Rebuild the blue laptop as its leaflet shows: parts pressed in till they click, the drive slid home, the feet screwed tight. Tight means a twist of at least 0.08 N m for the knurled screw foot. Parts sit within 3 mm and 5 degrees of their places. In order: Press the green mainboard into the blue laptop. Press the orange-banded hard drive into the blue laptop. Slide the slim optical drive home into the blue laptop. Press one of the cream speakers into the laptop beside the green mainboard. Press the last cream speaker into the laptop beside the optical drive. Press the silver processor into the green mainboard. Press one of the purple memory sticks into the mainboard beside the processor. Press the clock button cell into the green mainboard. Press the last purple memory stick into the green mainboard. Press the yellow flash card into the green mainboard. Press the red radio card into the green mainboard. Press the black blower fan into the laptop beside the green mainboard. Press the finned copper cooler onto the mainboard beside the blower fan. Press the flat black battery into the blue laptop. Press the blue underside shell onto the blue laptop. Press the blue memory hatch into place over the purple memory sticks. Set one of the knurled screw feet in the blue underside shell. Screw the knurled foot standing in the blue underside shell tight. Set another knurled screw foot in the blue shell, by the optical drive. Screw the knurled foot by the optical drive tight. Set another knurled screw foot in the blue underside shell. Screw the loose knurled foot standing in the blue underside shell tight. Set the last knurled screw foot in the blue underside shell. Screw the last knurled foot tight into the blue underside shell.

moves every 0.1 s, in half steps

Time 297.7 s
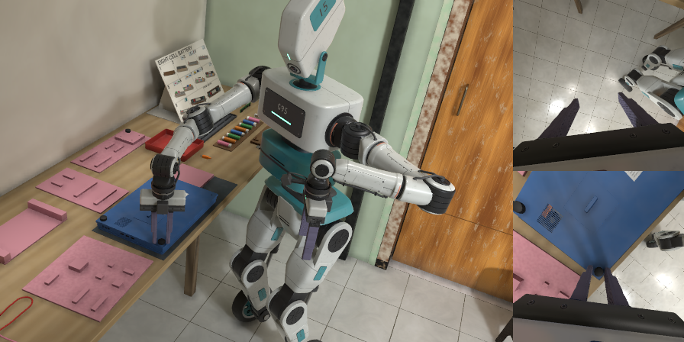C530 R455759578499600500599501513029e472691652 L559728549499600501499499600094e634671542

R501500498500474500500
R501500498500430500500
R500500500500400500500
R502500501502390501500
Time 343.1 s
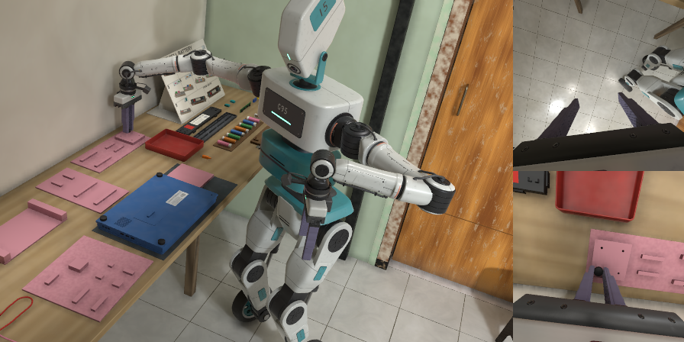C530 R392764760500600500458500409021e466679758 L559728549499600501499499600094e634671542

R500496500
R500482500
R502464499500498500500
R511446491500492500500
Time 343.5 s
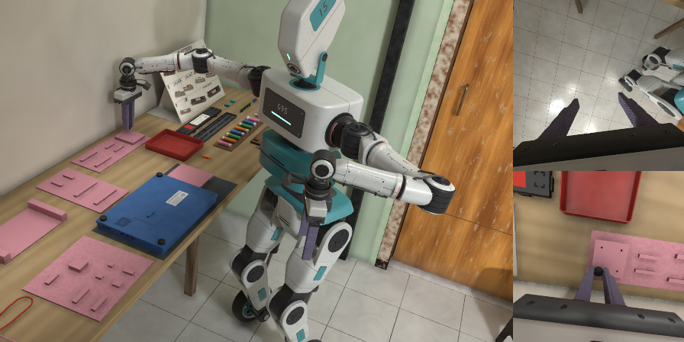C530 R393758760499600500460500409021e467678759 L559728549499600501499499600094e634671542

R522438473500484500500
R548456445500468500500
R572482418501452498500
R584496405499444498500
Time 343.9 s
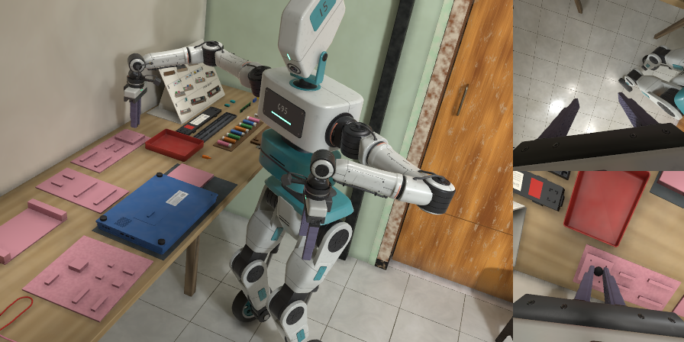C530 R405750746499600501487501401021e475672768 L559728549499600501499499600094e634671542

R587500401499442498500
R588500400499442498500e522496517 Le502500501
R588500400499442498500
R586500399499442498500
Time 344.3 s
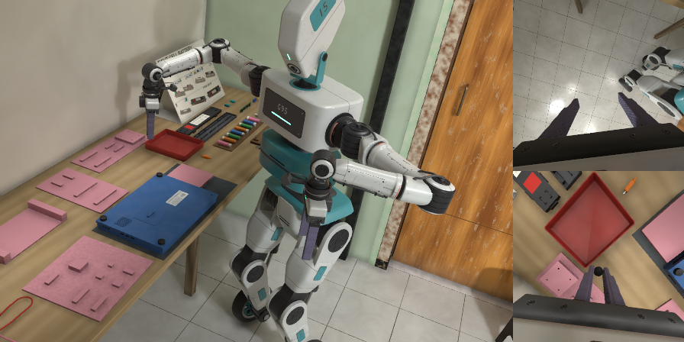C530 R423750725498600501530501405021e481670772 L559728549499600501499499600094e634671542

R587504401499442496500
R586502399499442496500
R585502401499442498500
R585502401499442498500
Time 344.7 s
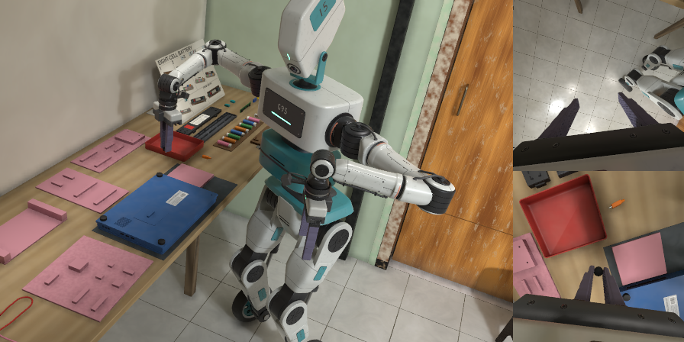C530 R442750703499600500568501426021e478671770 L559728549499600501499499600094e634671542

R585500401499442498500
R585500401499442498500
R585500401498442499500e437526433
R587500401500442500500e430526415
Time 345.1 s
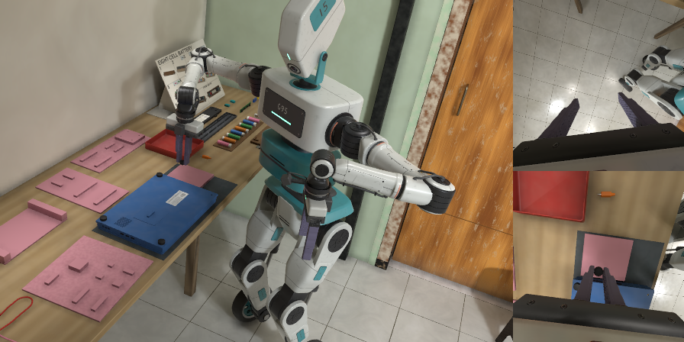C530 R461750681499600500593501463021e466676759 L559728549499600501499499600094e634671542

R585500403500444500500
R582502404499444498500
R579502410499446498500
R572500420501452498500
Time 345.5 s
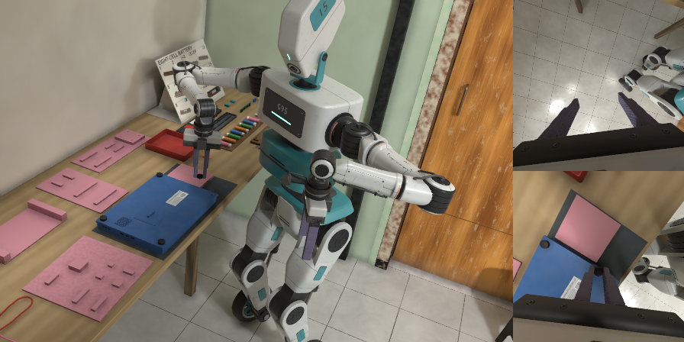C530 R478750661500600500600500504021e452683734 L559728549499600501499499600094e634671542

R563500430500458500500
R551502441498466499500
R539506455498476499500
R521512475498486499500
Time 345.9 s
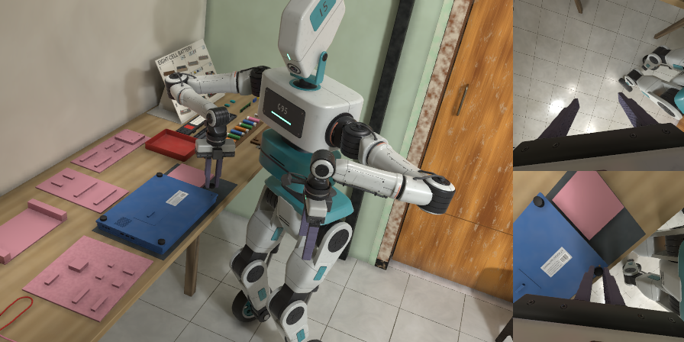C530 R489751649499600500596501527021e448687713 L559728549499600501499499600094e634671542

R506518493
R500514500
hold
hold
hold
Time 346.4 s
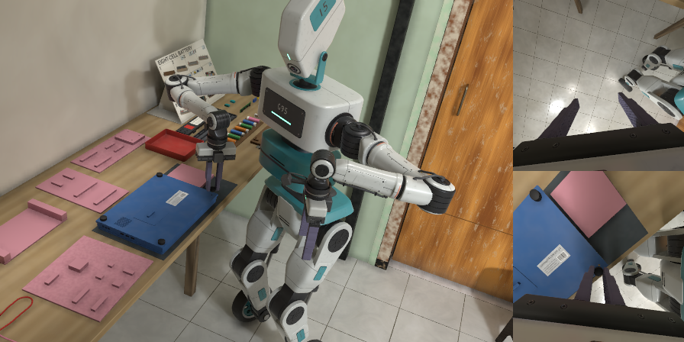C530 R489754649500600500596500527021e448689712 L559728549499600501499499600094e634671542

hold
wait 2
R498502506501500498500
R497506512
R500510508
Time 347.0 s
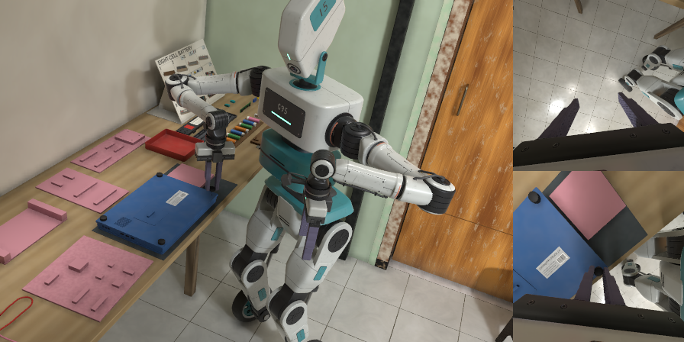C530 R488754651500600500596500527021e448689714 L559728549499600501499499600094e634671542

R501512502
R500514500
R500514500
R500512500
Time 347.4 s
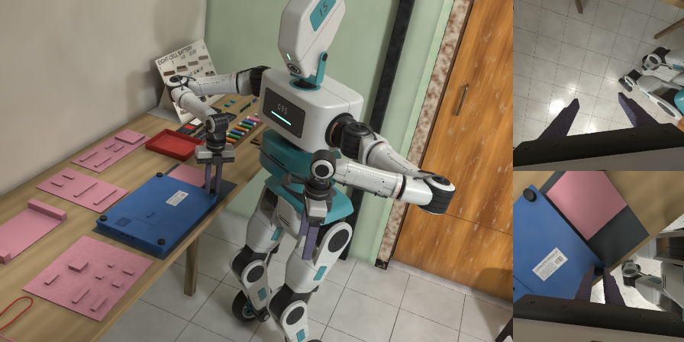C530 R489757651501600500596499527021e449690715 L559728549499600501499499600094e634671542

R500510500
R500508500
R500508500
hold
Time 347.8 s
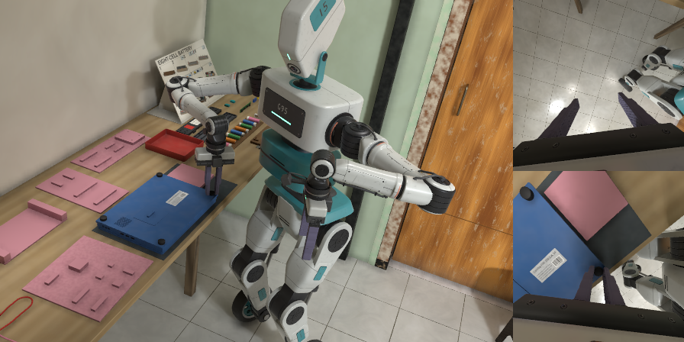C530 R489759651500600500596500527021e449691715 L559728549499600501499499600094e634671542

hold
R501502498500544500500
R501502498500590500500e502508499
R501502498500606500500
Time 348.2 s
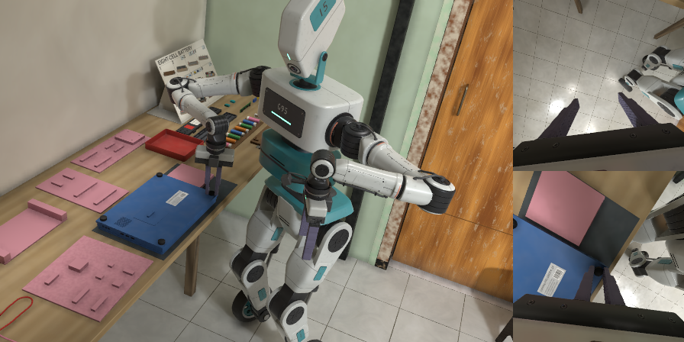C530 R489759651500600500599500485021e449692715 L559728549499600501499499600094e634671542

R499502498502606501500
R499502498502606501500
R499502498500606500500
R499502498499608502500
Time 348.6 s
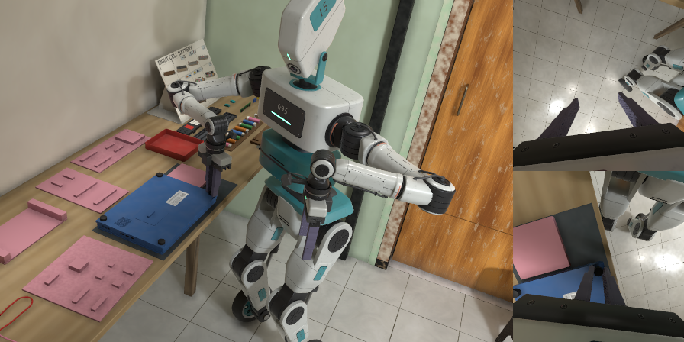C530 R489759651501600501558500419021e450696715 L559728549499600501499499600094e634671542

R498502499499608502500
R498502499500606500500
R498502499500606500500
R498502499499608502500
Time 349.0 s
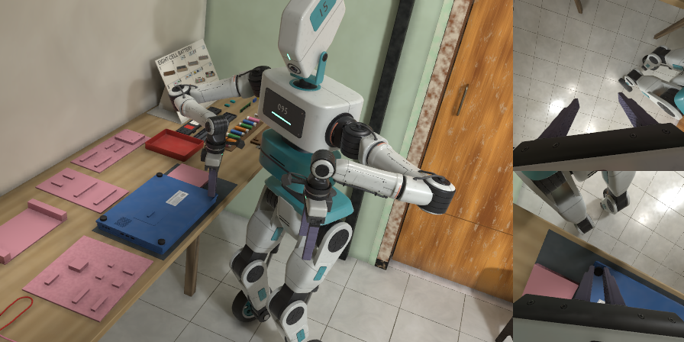C530 R489759651501600500482500402021e452700716 L559728549499600501499499600094e634671542

R498502499502608501500
R498502499502606501500
R498500499502606501500
R498500499500608500500e508514500
